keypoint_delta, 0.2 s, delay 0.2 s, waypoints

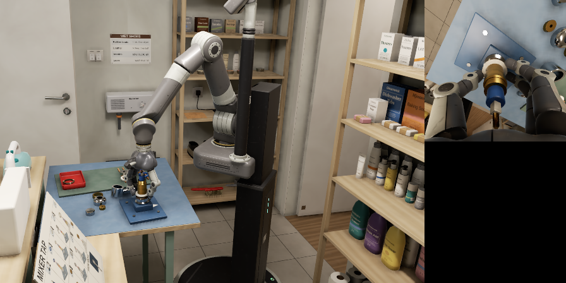R -247 743 1496, -1 100 1, -81 -1 58, 46, tips 0 -37 176, 30 28 178, 0 32 178, -30 105 171. Base. Camera 834, 2 33 94, 100 -5 0

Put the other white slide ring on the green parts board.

R500447500487500507512500492t500504500i500496499m500496500r500496502 B500500500
